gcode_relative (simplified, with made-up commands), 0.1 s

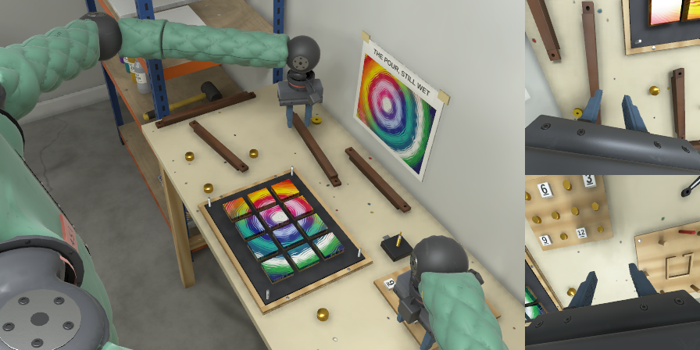R 652 -288 113, 0 0 -100, -6 -100 0, 57. L 818 342 110, -1 0 -100, -91 41 1, 36. Base. Camera 144 -590 1029, 37 61 -70, 85 -52 -1

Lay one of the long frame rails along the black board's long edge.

T1 G91 G1 X0.0 Y0.5 Z0.2
T2 G91 G1 X16.1 Y19.3 Z-2.2 A0.2 B0.3 C2.3 S36.1
